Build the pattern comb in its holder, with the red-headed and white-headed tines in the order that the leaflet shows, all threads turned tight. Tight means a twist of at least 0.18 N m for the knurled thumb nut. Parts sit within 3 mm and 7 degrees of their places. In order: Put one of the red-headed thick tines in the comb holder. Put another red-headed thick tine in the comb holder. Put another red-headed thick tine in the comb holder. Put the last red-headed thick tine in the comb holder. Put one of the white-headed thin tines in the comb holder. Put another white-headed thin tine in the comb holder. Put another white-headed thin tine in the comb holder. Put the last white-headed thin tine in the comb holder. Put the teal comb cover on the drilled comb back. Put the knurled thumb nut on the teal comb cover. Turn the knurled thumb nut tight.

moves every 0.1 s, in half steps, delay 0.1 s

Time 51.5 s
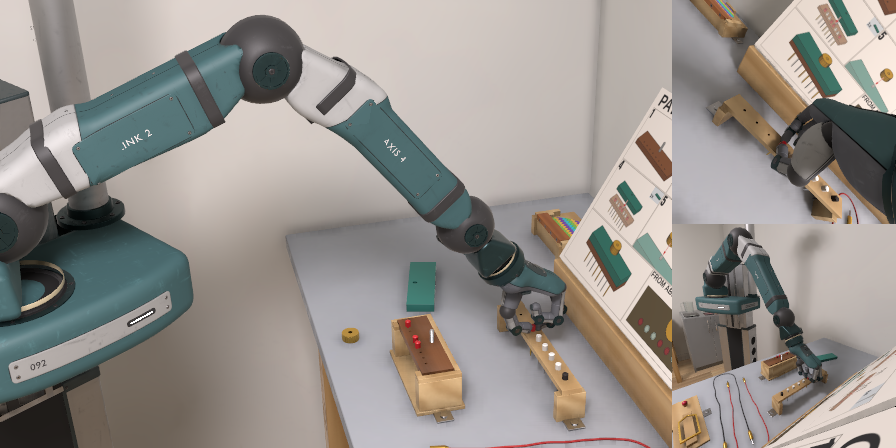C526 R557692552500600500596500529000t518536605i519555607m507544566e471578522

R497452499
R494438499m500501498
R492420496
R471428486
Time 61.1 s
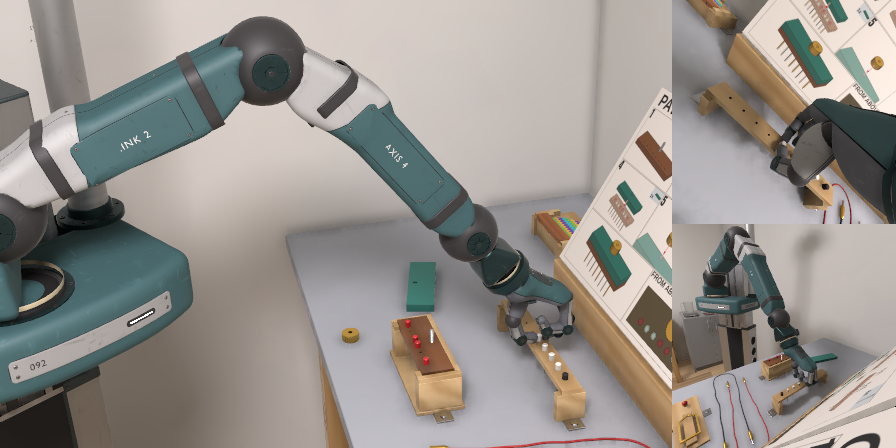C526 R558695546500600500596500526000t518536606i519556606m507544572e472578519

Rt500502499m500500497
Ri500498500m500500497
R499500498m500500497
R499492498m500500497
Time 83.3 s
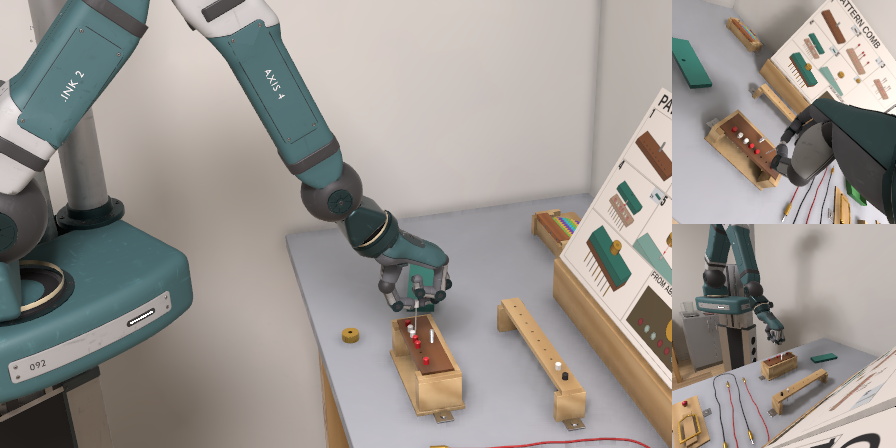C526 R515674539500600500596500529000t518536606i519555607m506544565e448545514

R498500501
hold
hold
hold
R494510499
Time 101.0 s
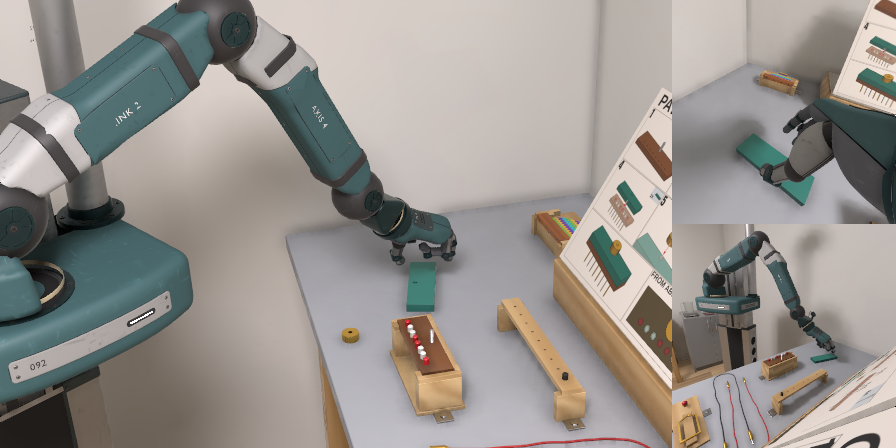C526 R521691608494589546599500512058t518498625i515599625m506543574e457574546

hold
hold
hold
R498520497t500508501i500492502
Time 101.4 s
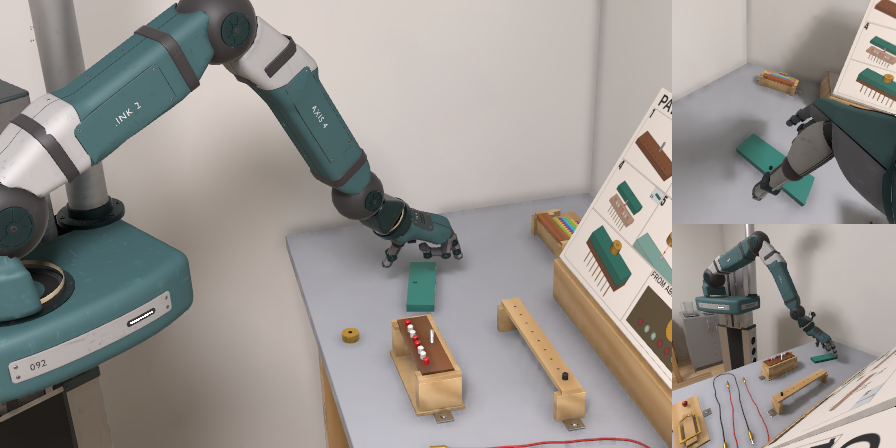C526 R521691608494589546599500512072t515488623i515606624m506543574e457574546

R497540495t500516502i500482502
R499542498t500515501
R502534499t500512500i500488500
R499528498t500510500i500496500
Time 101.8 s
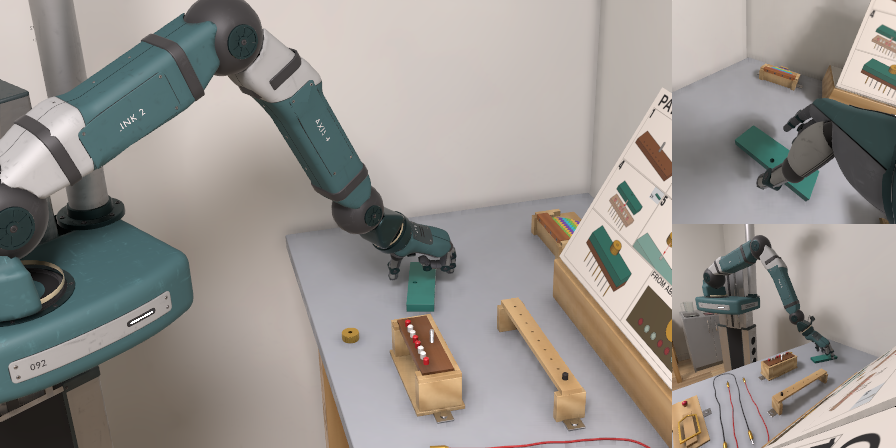C526 R521699608494589546599500512048t515503625i515588626m506543574e459580548

R499520498t500505500i500496500
R500510500t500501500i500499500
Rt500502500i500496500m500500498
Rt500500499i500499500m499500500
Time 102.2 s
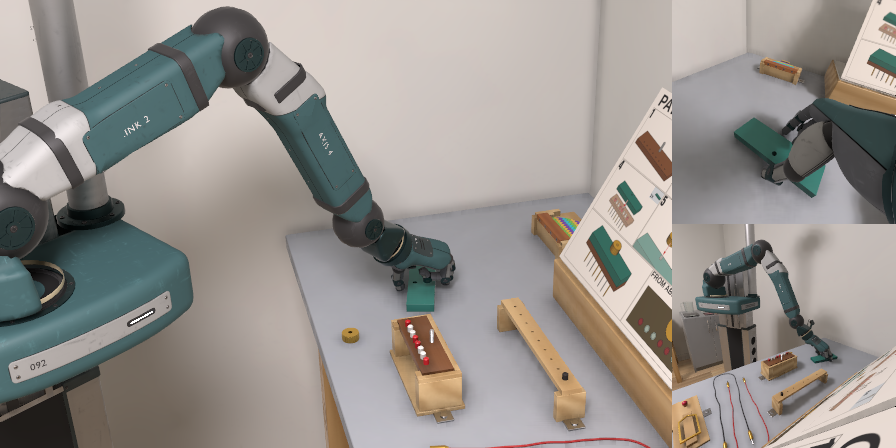C526 R521702607495589546599500512038t515510625i515583626m506544573e459582548

Rt500503500i500497500m500500498
Rt500501500m500500501
Rt500503500i500495500m500500499
Rt500504500i500495500m500500501
Rt500504500i500495500m500500501
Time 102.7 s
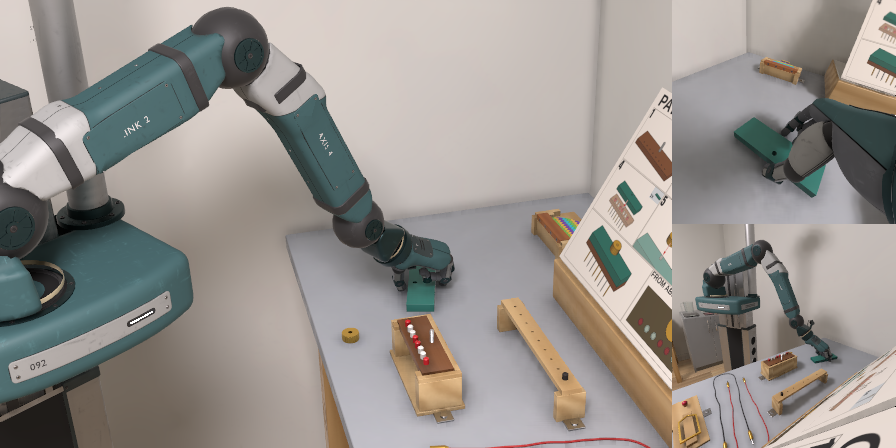C526 R521702607495589546599500512033t515513624i515578626m506543573e459582548

Rt500504500i500495500
Rt500504500i500495500
Rt500504500i500494500
Rt500501500i500497500
R499500498497498499500t500503500i500496499m500500498
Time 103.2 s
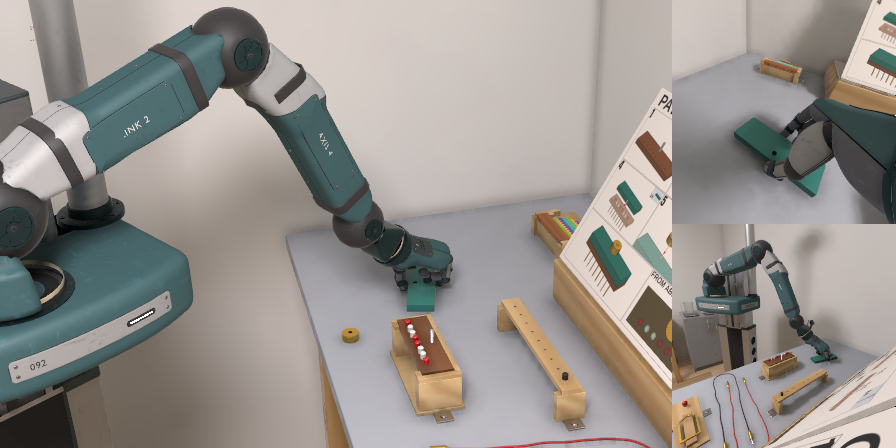C526 R521702607495589546599500512028t515516625i515574626m506543574e459582548

R500498500489490498500t500506499i500494499m500500497
R502496503481480496500i500495499m500500497
R501496504477476494500m500500497
R499496506477474494500
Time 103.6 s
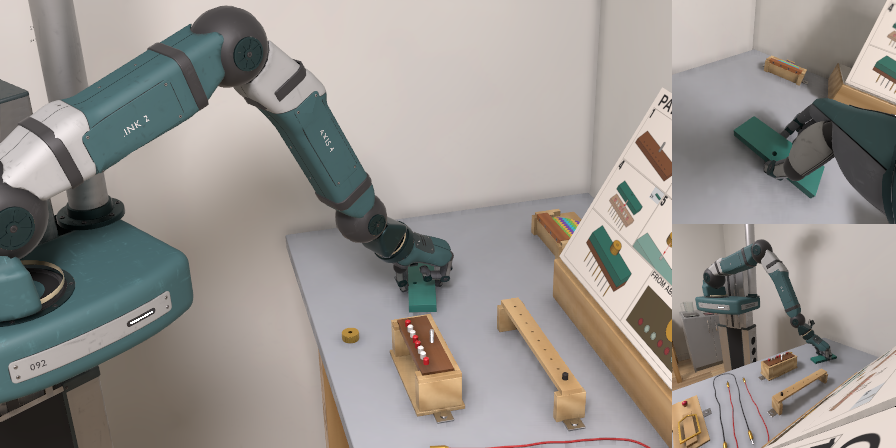C526 R521702607492594534597500524027t515517624i515573626m506543571e459582548

R499496506478474493500
R501498504479474495500
R499498506481474493500
R498498504483474492500
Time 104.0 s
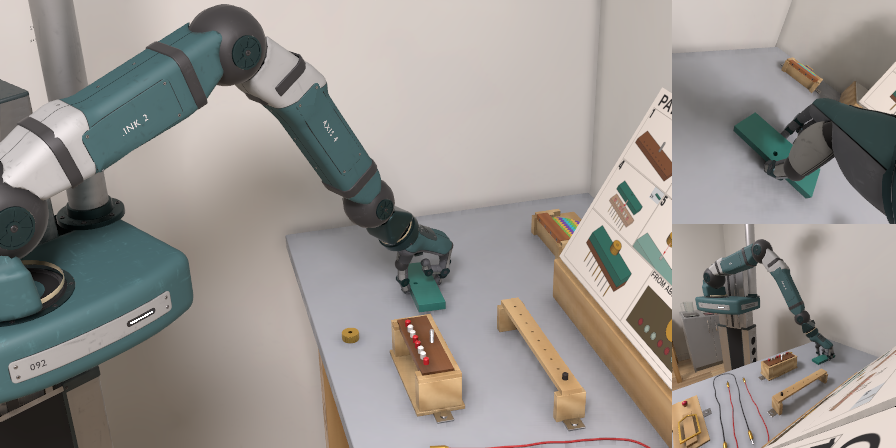C526 R521702608492598517590500543027t515517624i515573626m506543569e458582549

R498498504483474490500
R498498504483474490500
R498500504486474490500
R497500502486476490500
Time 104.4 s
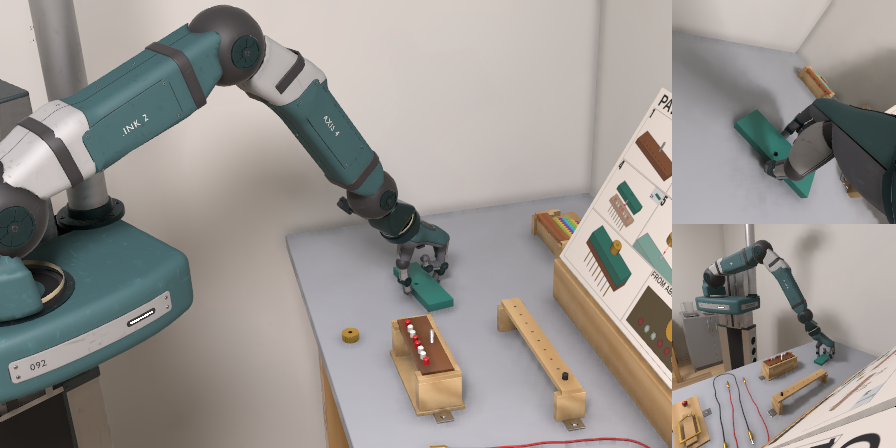C526 R521702608497600505582500558027t515517624i515573625m506543569e458582550

R498498501491486494500
hold
hold
hold
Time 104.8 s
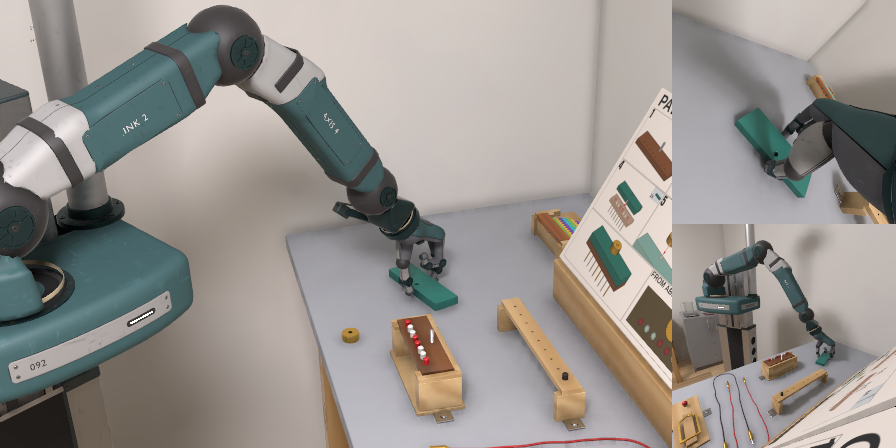C526 R521702608500600499576500565027t515517624i515573625m506543569e458582550

Rt500502500i500497500m500500499
Rt499500500i500499500m500499500
Rt500498500i500502500m500500501
Rt500496500i500504500m500500501
Rt500496500i500504500
Rt500498500i500505500
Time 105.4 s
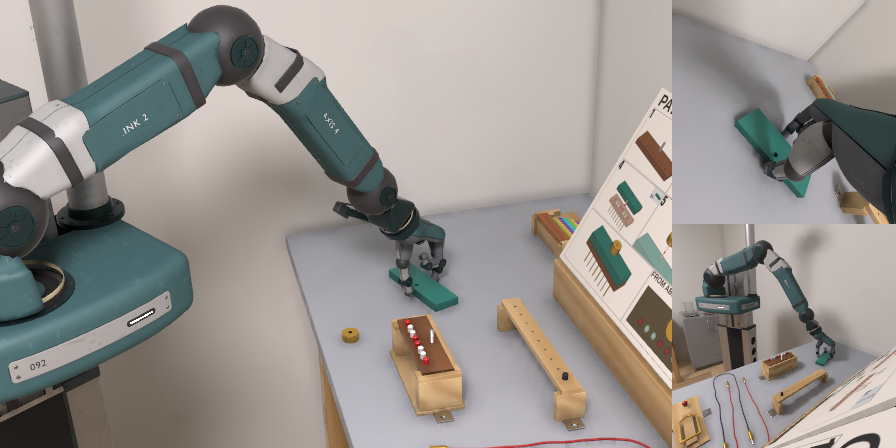C526 R521702608500600499576500565031t515514624i515576626m506543570e458582550

Rt501500500i500503500m500500502
Rm500500503
R500502500504506502500m500500503
R502504496509516506500t500501500m500500502
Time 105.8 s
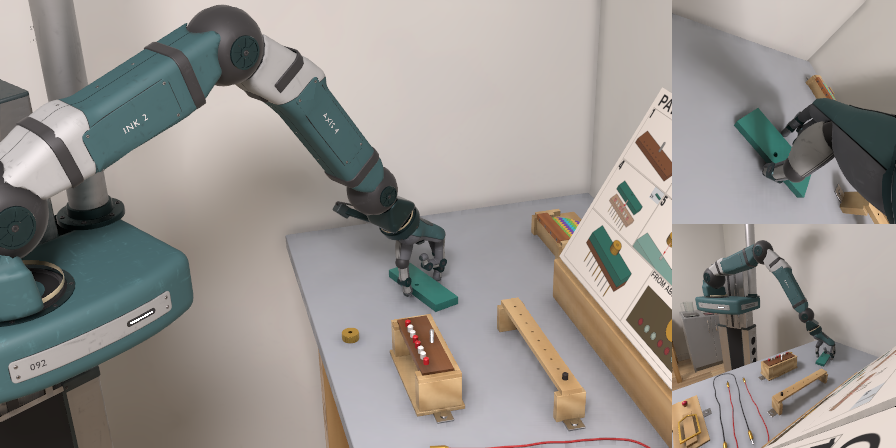C526 R521702608500600500577500564033t515513624i515580626m506543572e458582550

R503504493514524510500
R502500496517528510500m500500501
R501500497513522508500
hold
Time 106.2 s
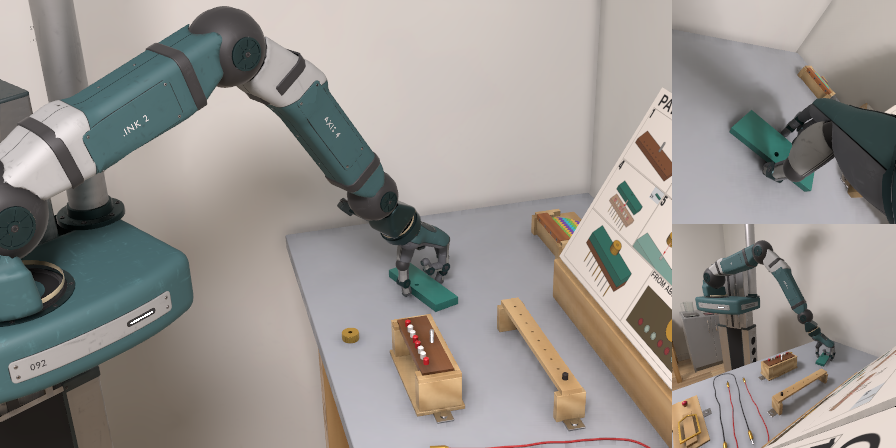C526 R521702608494599511587500550033t515514624i515580626m506543574e458582549

hold
R500500500500500500500
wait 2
Rt500505500i501495500
hold
Rt500505500i500495500
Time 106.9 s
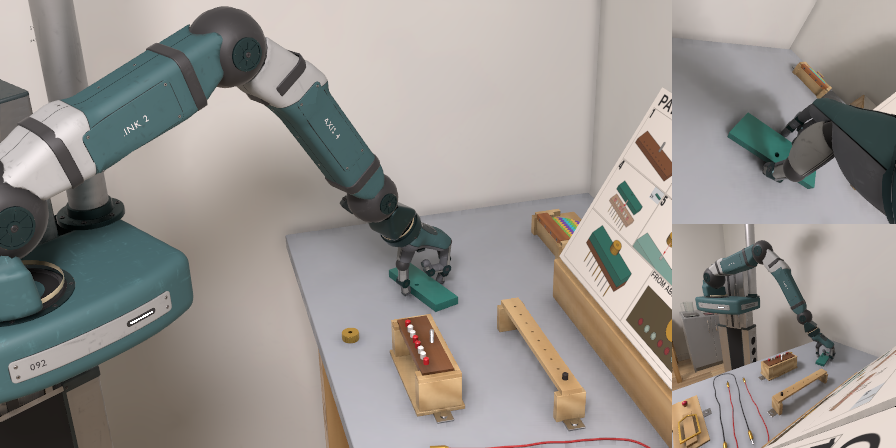C526 R521703608493599512588500548030t515516624i515578626m506543574e458582549

Rt500504500i500494500
Rt500499500i500494500
Rt500502499i500497499
R499500498t500507499i500493498m500500498
Rt501513498i501490498m500500497
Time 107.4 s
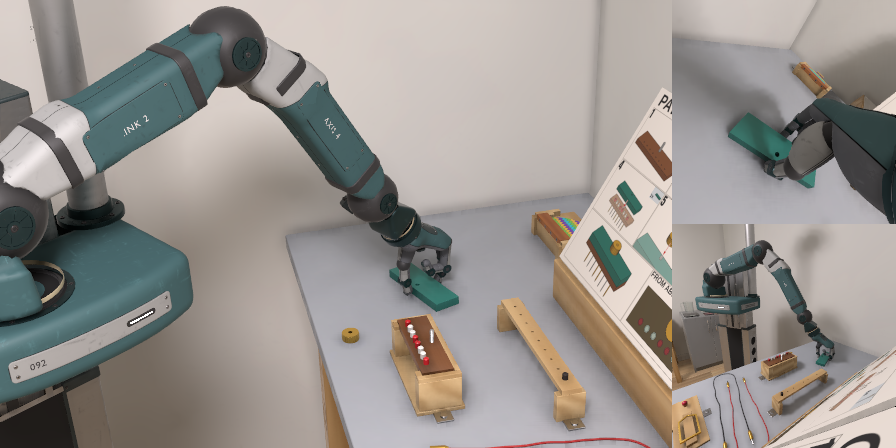C526 R521703608493599512588500548026t515517624i515573625m506543574e458582549

Rt501513498i501489498m500500497
Rm500500497
Ri501488498m500500497
Rm500500497
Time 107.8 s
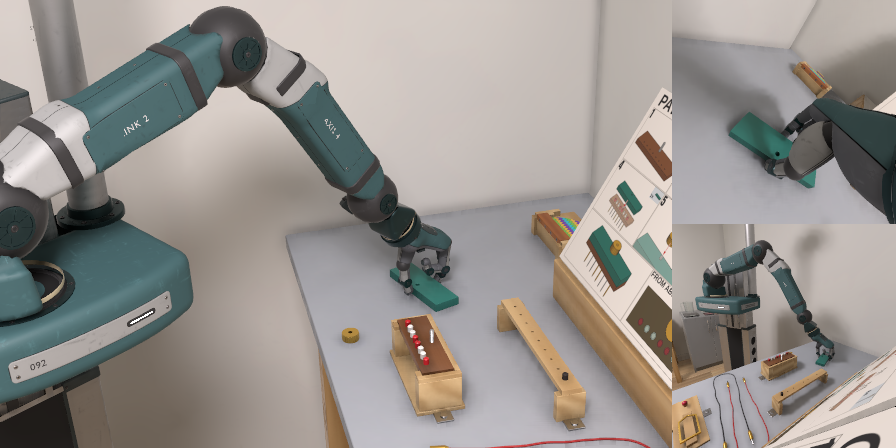C526 R521703608493599512588500548024t515519624i515573625m506543569e458582549

Rm500500497
R500490500
R500474500t500512498m500500497
R500458500
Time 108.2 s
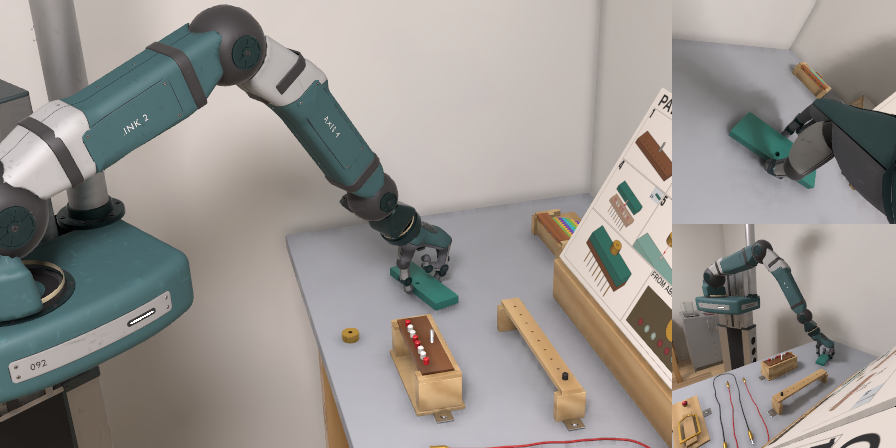C526 R521699608493599512588500548024t515519624i515573625m506543566e458580549

R498444501497496499500
R498442504490490499500m500501498
R499448506483480499500
R498456508480474499500
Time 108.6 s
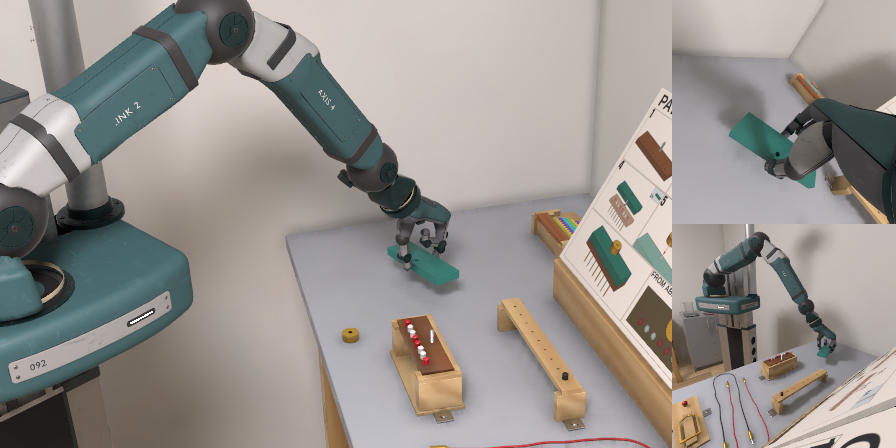C526 R521689608493600505584503555025t515519624i515573625m506544563e455573547

R497460509478472500500
R497462509478472500500
R498464508480472499500
R497466507481472501500
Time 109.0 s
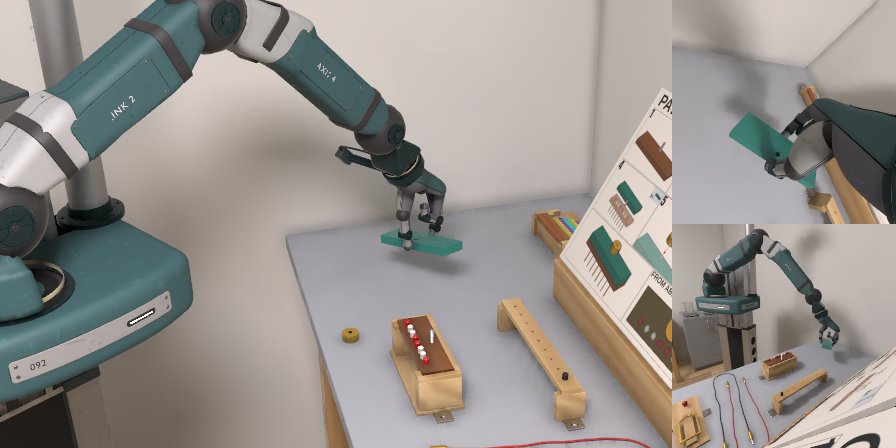C526 R521681609494599488570513570025t515519624i515573625m506544563e453570547

R494468506479470502500
R495470503479470502500
R496472501481470501500
R495474496482470502500
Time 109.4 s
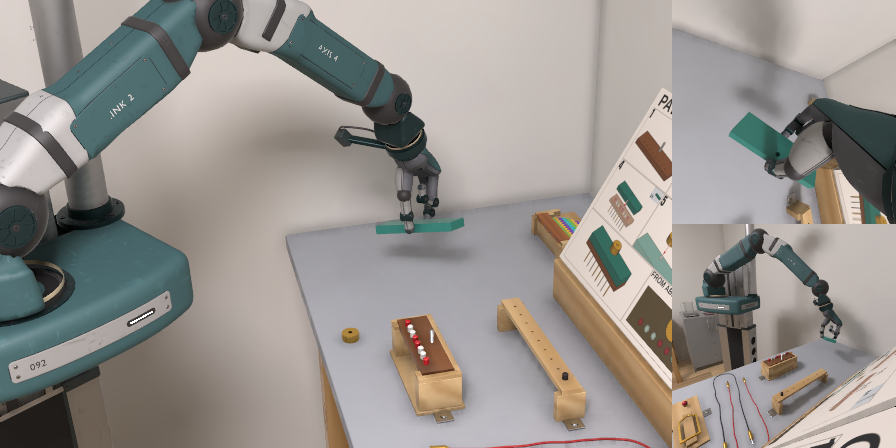C526 R520674609498596472552525582025t515519624i515573625m506544563e452570548

R494476492482470502500
R494480487482470502500
R493484483483470504500
R494488480483470504500
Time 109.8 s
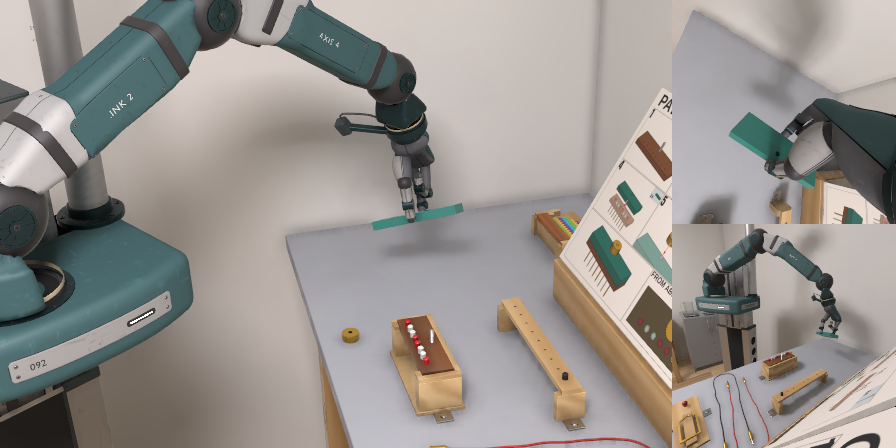C526 R519669606505591460532537587025t515519624i515573625m506544563e452570548

R493490478484470506500
R493494476484470506500
R492498474484470506500
R492500474486470507500
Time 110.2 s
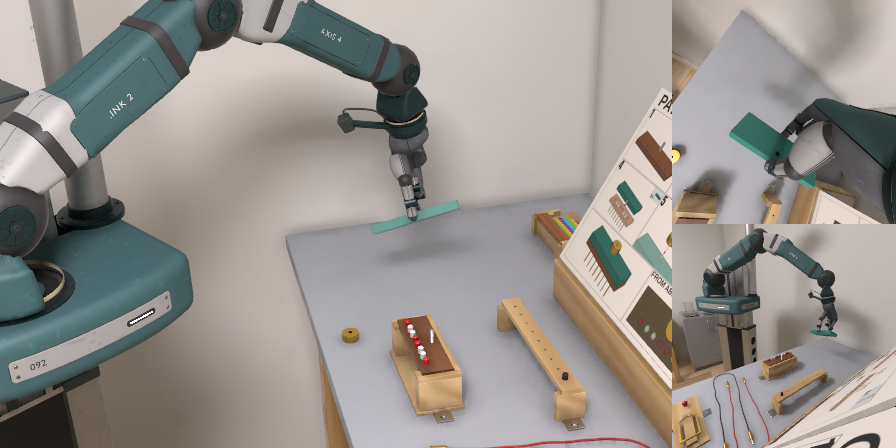C526 R517668601512586451510548587025t515519624i515573625m506544563e452570548

R492500474486468507500
R492502474487468509500
R494502473487468509500
R494500473488468511500
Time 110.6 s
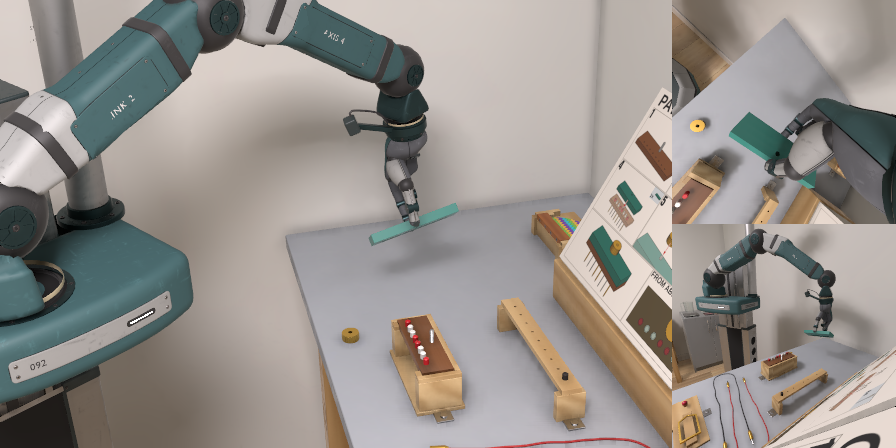C526 R516668594520582446483557580025t515519624i515573625m506544563e453571548

R493500471488470511500
R493500471491470511500
R493500471491468511500
R492500470492468513500
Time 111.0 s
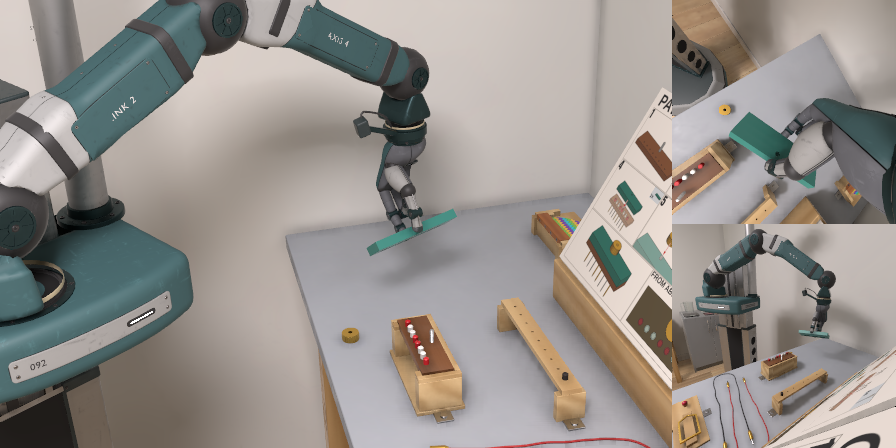C526 R515668589526580445462561570025t515519624i515573625m506544563e454571547

R493500468492470513500
R493498468493470514500
R493498468493468514500
R493498468494468516500
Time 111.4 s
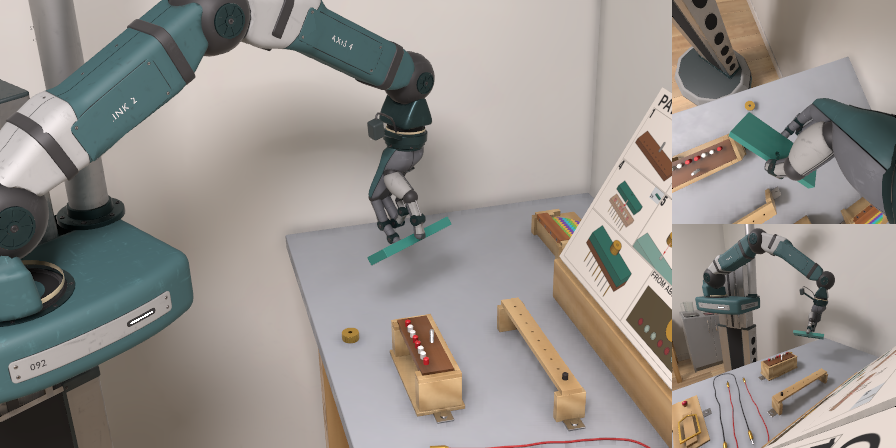C526 R513668581532580448438558553025t515519624i515573625m506544563e455571546

R493498468494470516500
R495498467497470517500
R495498465497470517500
R495496465498472518500
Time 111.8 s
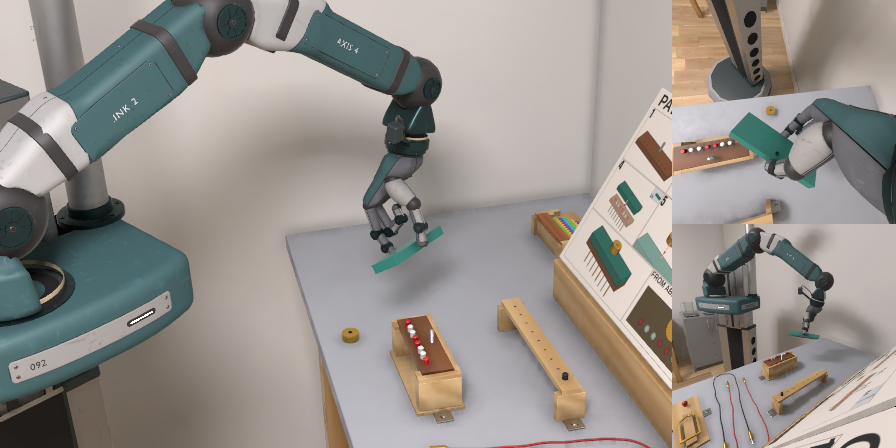C526 R513668574533582453423552537025t515519624i515573625m506544563e456571544

R495494465499472520500
R497496463499472520500
R496496462502472521500
R498494461503472522500
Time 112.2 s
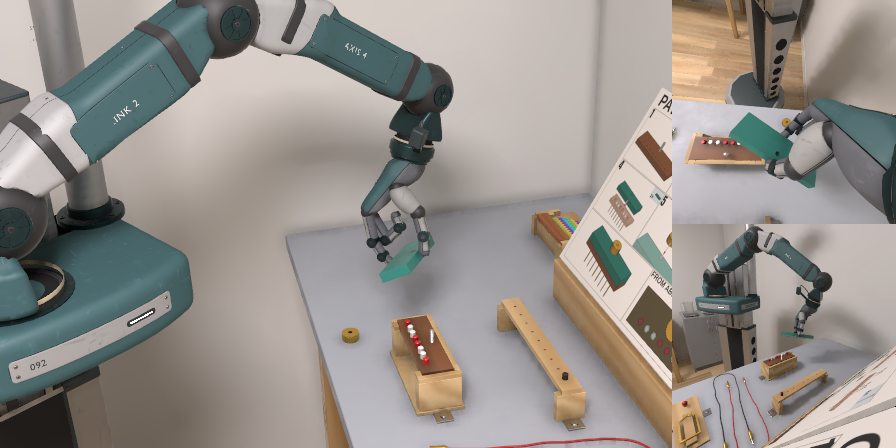C526 R512668566530587460410539518025t515519624i515573625m506544563e458570541

R497494459503474522500
R498496458504476524500
R499494455506476523500
R499494452507476524500
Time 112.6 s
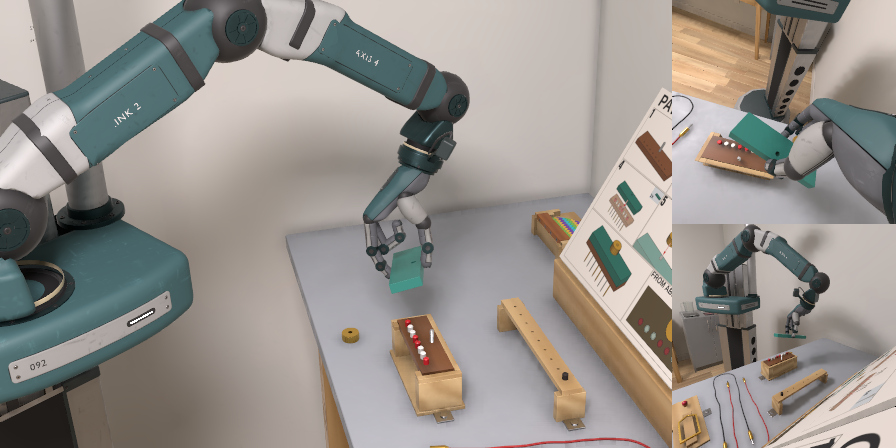C526 R512667557521593469403523501025t515519624i515573625m506544563e461571537

R500496450508478526500
R503506450510478525500
R502520456512480525500
R500528468509484520500
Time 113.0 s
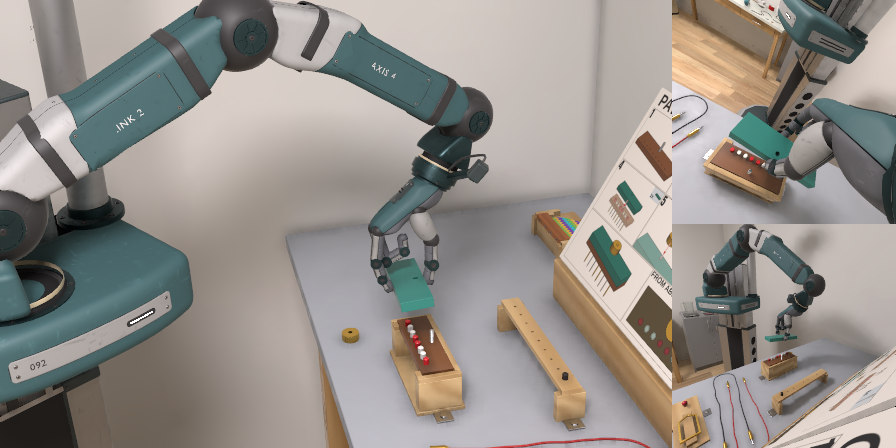C526 R512669546507598479401504485025t515519624i515573625m506544563e466574531

R500530486
R498524497501498502500
hold
hold
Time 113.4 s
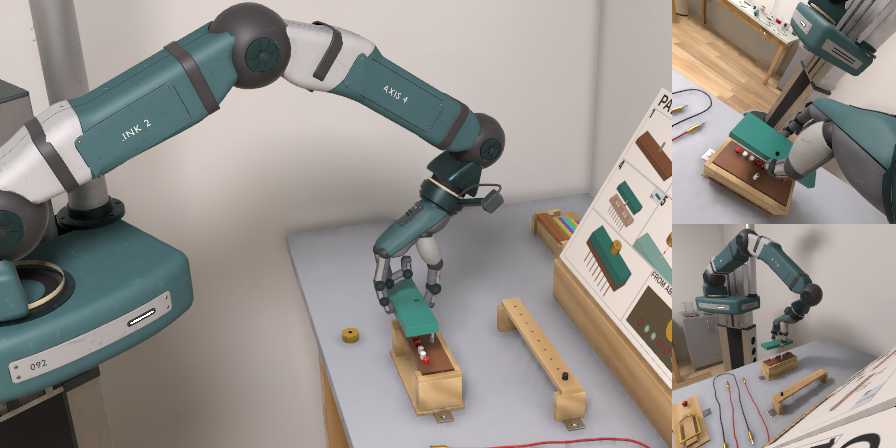C526 R511673544503598482402500482025t515519624i515573625m506544563e468577531

hold
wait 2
R510506501
R522514500
R523522499502500499500
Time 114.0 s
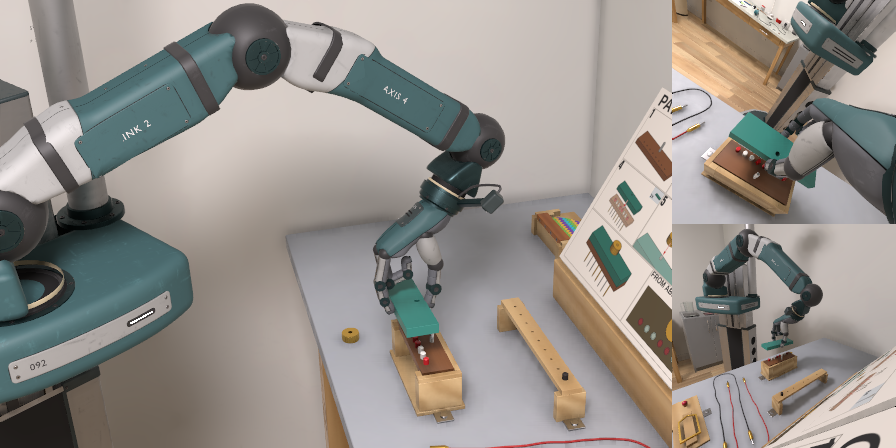C526 R514675544503598482402500482025t515519624i515573625m506544563e469580531

R519524499502500499500
R510522501
R506518501500500500500
hold
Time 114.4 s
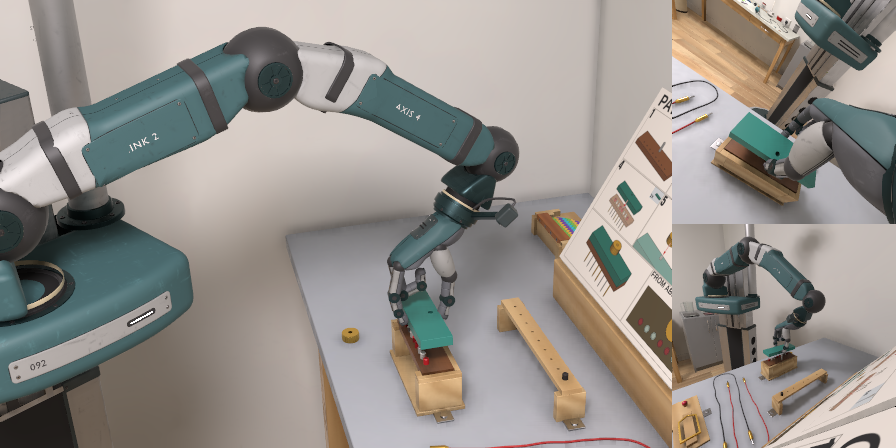C526 R516680544503598482402500482025t515519624i515573625m506544563e471586531

hold
hold
hold
hold
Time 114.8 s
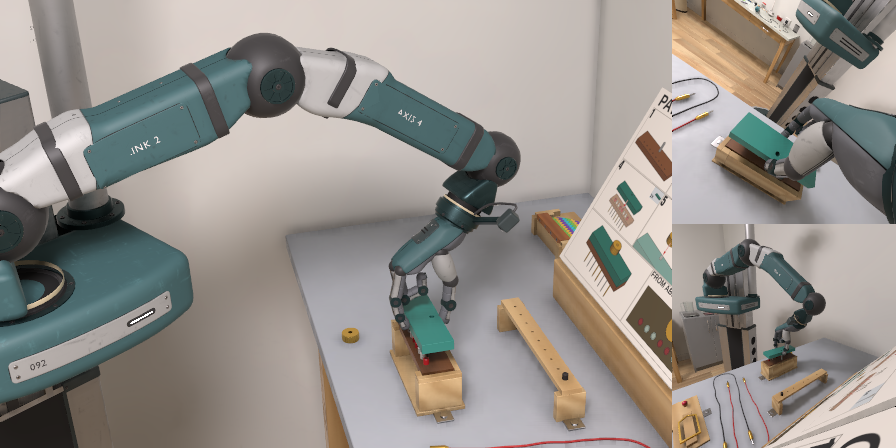C526 R517680544503598482402500482025t515519624i515573625m506544563e471586531

R500502500
R499504498
R499506498
R500508500
R500508500
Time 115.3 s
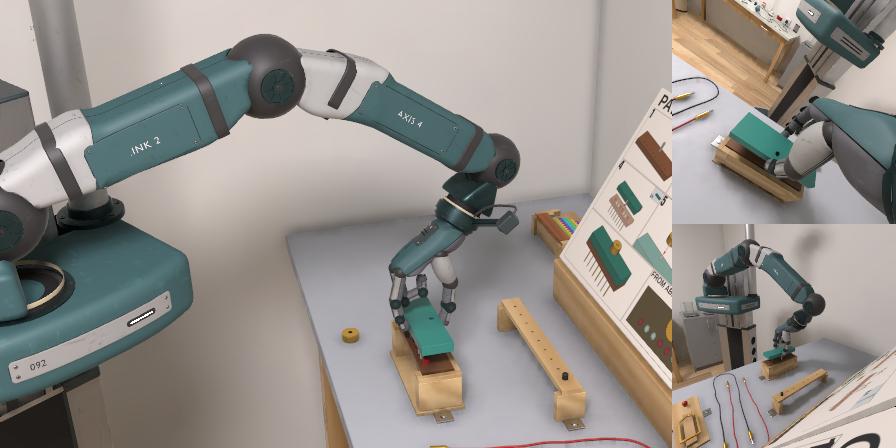C526 R517682544503598482402500482025t515519624i515573625m506544563e471587531

R498508501
R500508500
R500510500
R499510498
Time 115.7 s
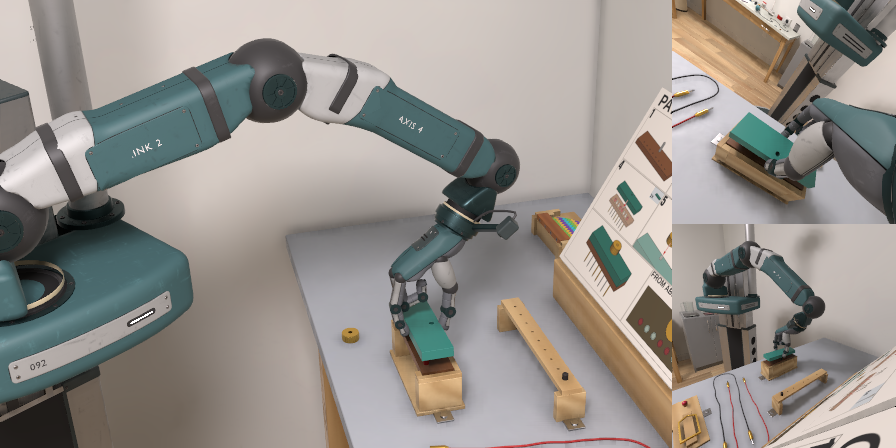C526 R517683544503598482402500482025t515519624i515573625m506544563e472589531

R499510498
R499510498
R500510500
R500510500
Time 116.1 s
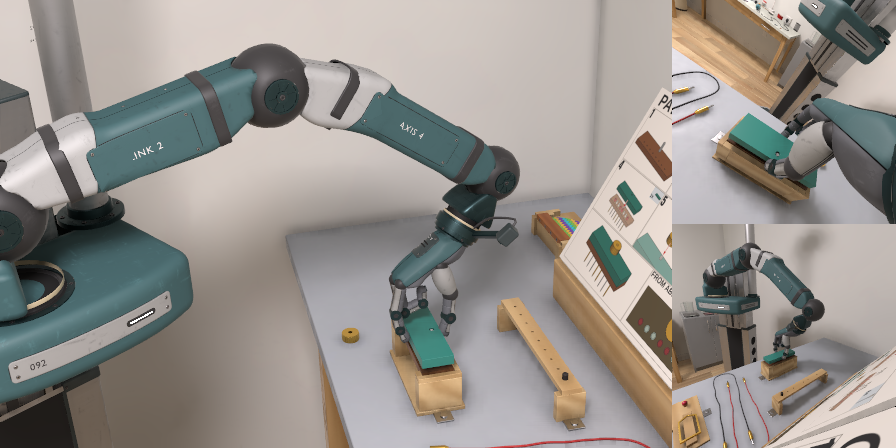C526 R517686544503598482402500482025t515519624i515573625m506544563e472590531

R500508500
hold
hold
R500502500t500512498i502488498m500501499
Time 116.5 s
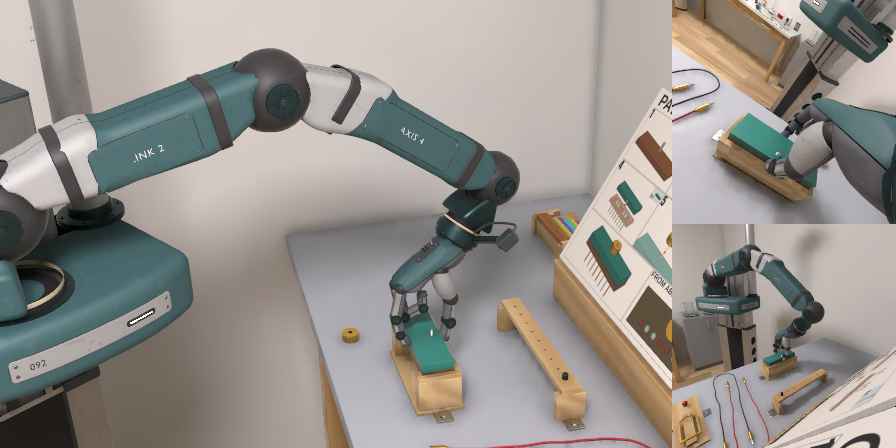C526 R517687544503598482402500482025t515519624i515573625m506545563e472591531

Rt500508500i502495500m500501500
Rt500495502i501508502m500500503
Rt500480502i500524501m500498507
Rt500471498i500529498m500500507
Rt501478497i500519497m500500506
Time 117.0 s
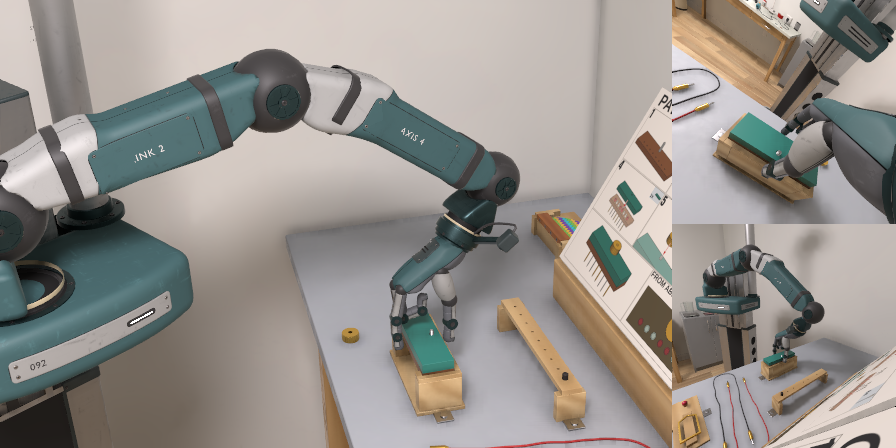C526 R517688544503598482402500482060t515497625i515599626m506544570e472591531

Rt501486497i500510497m500500505
hold
Rm500500502
hold
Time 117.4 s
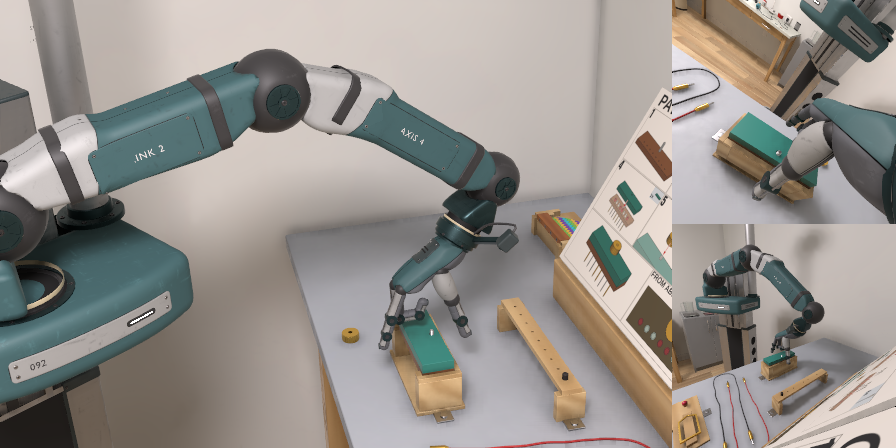C526 R517688544503598482402500482072t515488623i515605624m506544574e472591532

R499488498t500511501i500484500
R499466498t500516501i500483499
R500448500t500514499i500486495
R498442501t500511493i501487483
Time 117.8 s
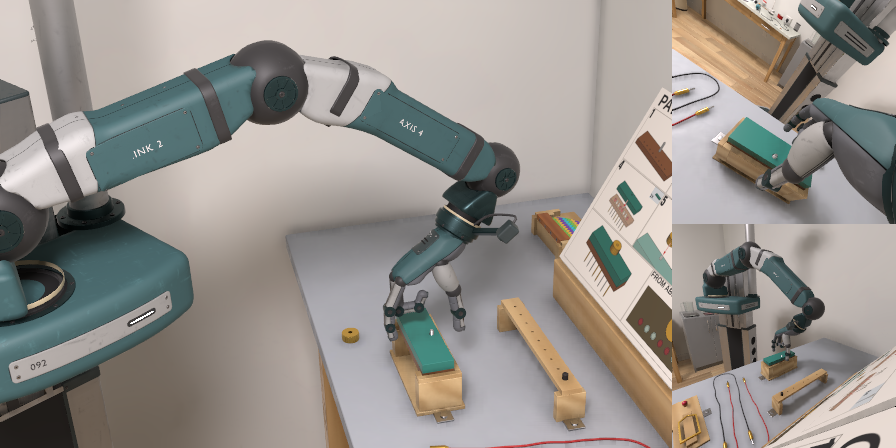C526 R517681544503598483402500482049t516502624i515588622m506544574e471586531

R496450505497504495500t500512486i501489485
R491464511493514486500t500510485i501490490
R486480514488522479500t501511489i500497498
R482490517489524476500t500504495i500496500
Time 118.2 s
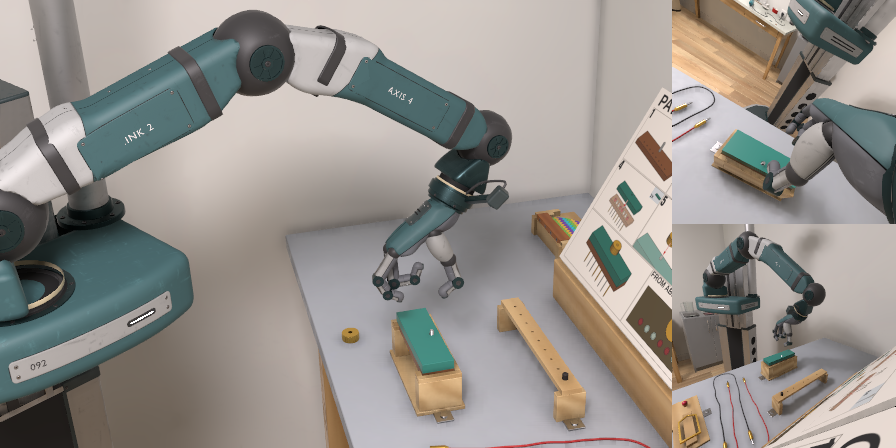C526 R515673547513596475401511493027t516518608i516574608m506544574e467577532

R483498518489524476500t500502498i500498500
R485500517490526478500t500501499i500499499
R487502516493526478500t500505498i501496498m500500499
R486502514494526477500t500501500i500498500m500499500
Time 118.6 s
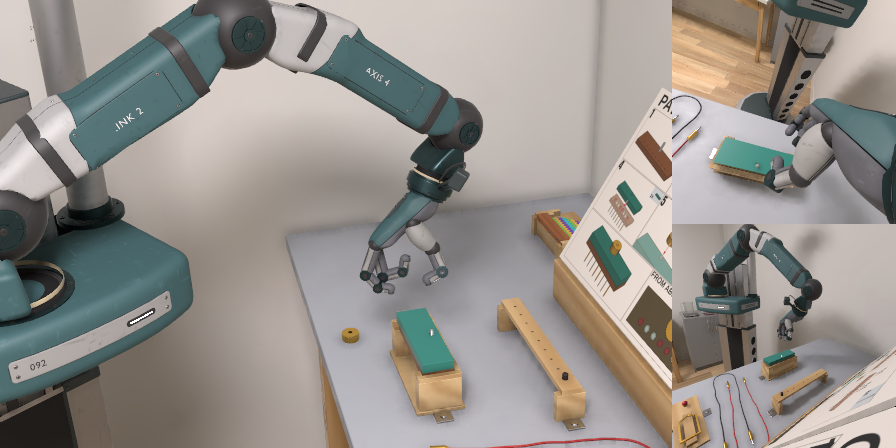C526 R512673551523591465405529511021t516521606i517571607m506544574e462570534

R487502513494528477500t500504499i500495499m500500498
R489502512495528479500t500500501i499502501m500500501
R491502511498528479500
R489500509498528479500
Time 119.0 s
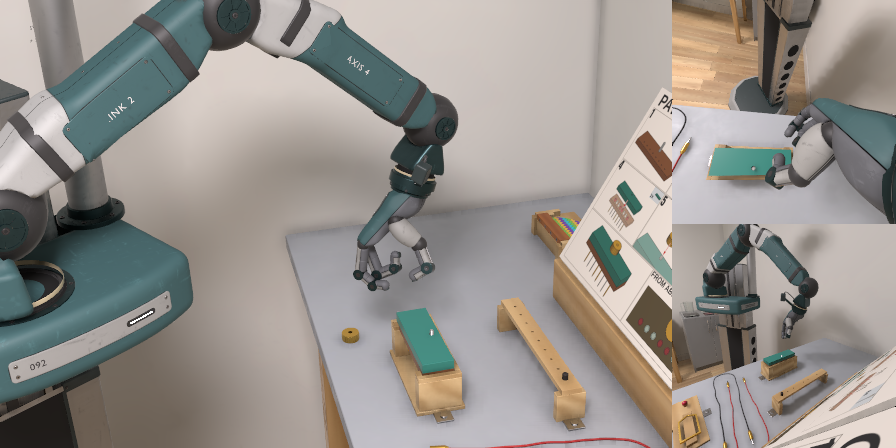C526 R509673553529586458414542528021t516522606i517571607m506544574e458565534

R488500511499530481500i500501500
R489500512499530481500
R491502511502530482500
R492502510502530482500
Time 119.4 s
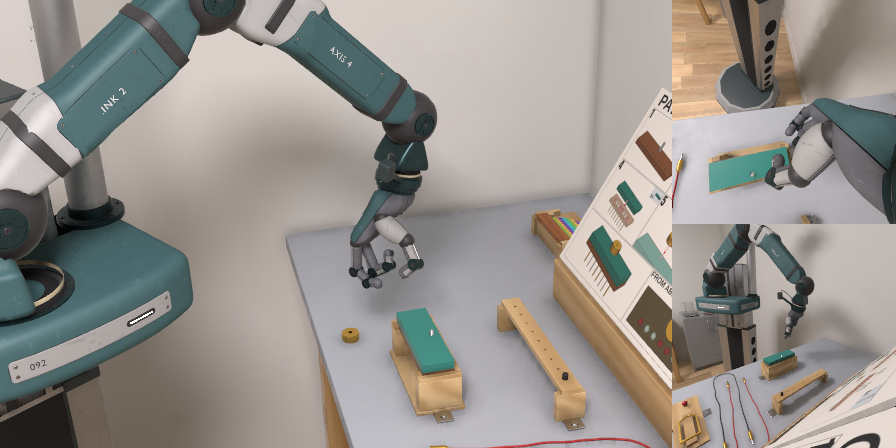C526 R507673556530582451429554546022t516521607i517572608m506544574e455560535

R489500509503530483500
R489500509503530483500
R491500511506532484500
R492500510506532484500
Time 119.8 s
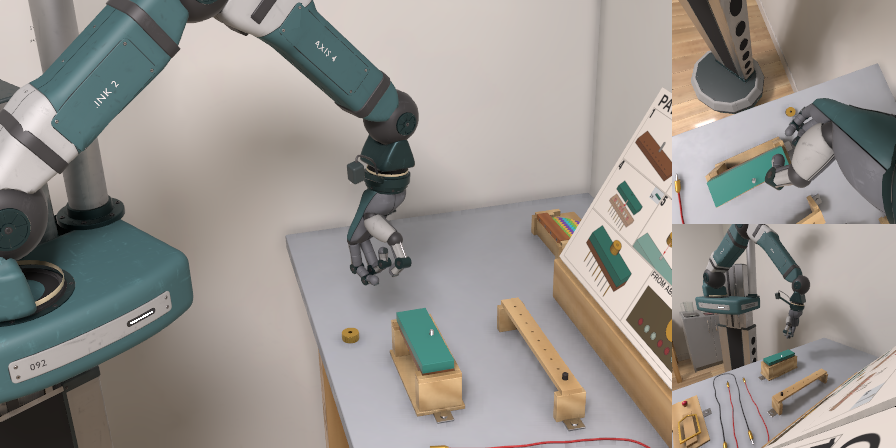C526 R505674558528580446450560563022t516521607i517572608m506544574e452556534

R492500510507532486500
R489502509508532487500
R491502511508530487500
R491502511509530489500
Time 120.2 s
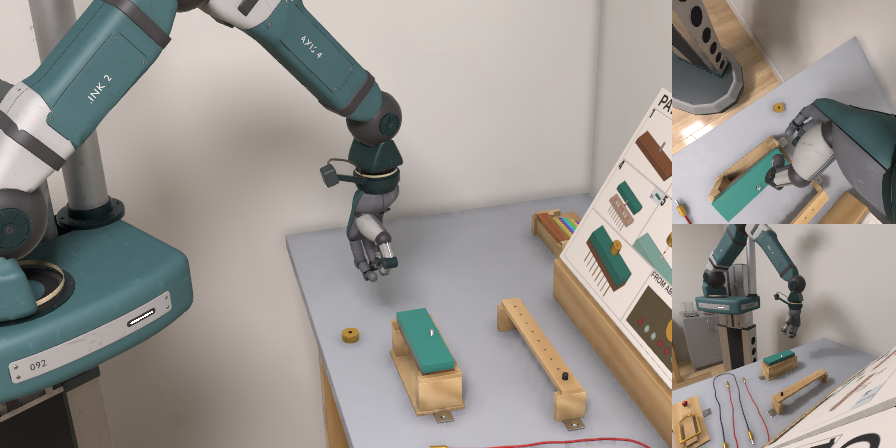C526 R503674561523580445473560576022t516521607i517572608m506544574e449553534

R491500511511532488500
R488500511511532488500
R488502511512530489500
R491504511512530489500
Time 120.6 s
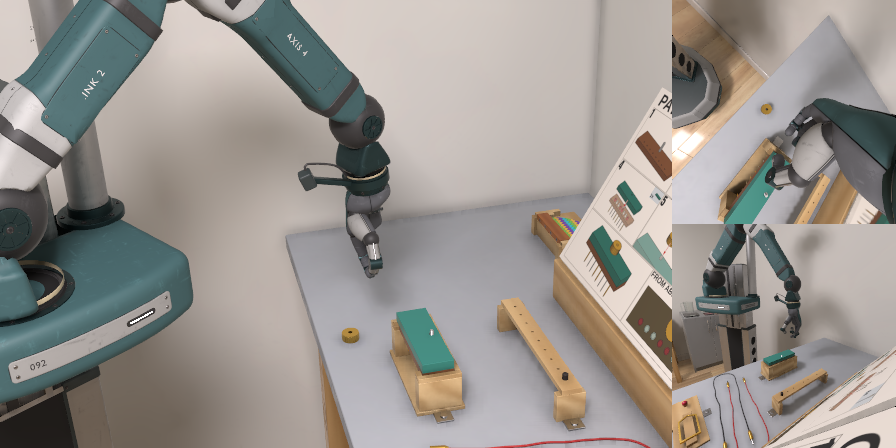C526 R500674563517583447497554584022t516521607i517572608m506544574e446550533

R491504511513530491500
R489504509513530491500
R489504509516530492500
R489506509516532492500
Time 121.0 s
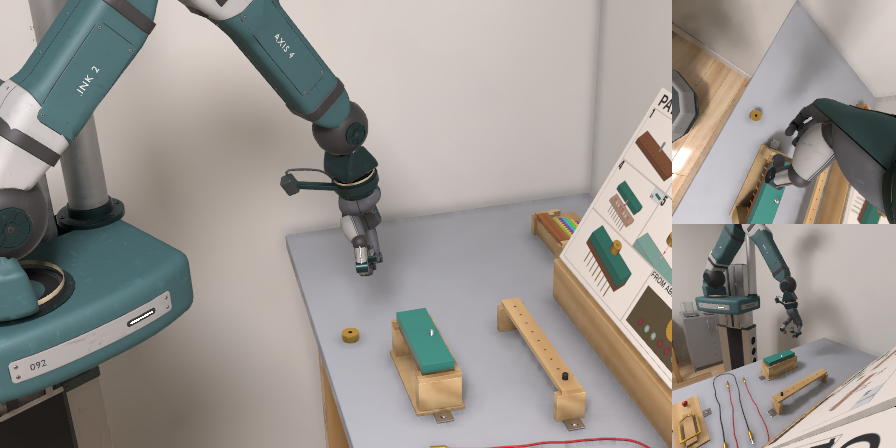C526 R498675566511588453521544587022t516521607i517572608m506544574e444548532

R489508509517530493500
R491510511517530493500
R489510509518530495500
R491510508518528495500
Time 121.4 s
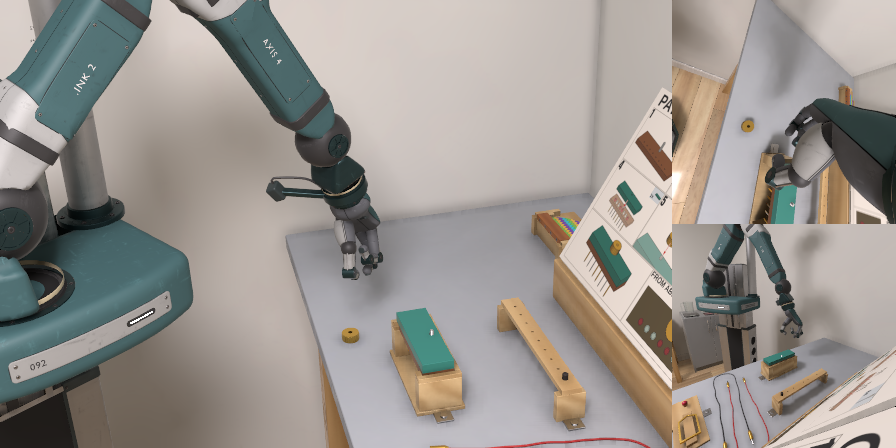C526 R495678568504593465546530584022t516521607i517572608m506544574e443547532

R491512508518528495500
R491514508519528497500
R492516506521528495500
R492518506521528495500
